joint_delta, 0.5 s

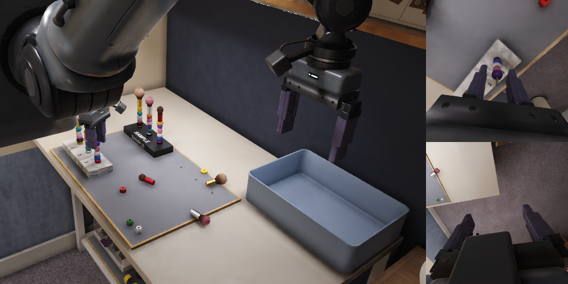R joints 2 132 6 126 -68 38 135, 344 -408 485, 0 0 -100, 0 -100 0, 94. L joints 83 68 -122 118 -55 -20 -106, 321 353 112, 1 0 -100, -87 -50 -1, 38. Torso joints 688. Base. Camera -151 -746 792, 57 66 -49, 78 -62 7

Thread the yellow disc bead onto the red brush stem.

R500500500499500500499500 L520496516517464512529500 B500500500
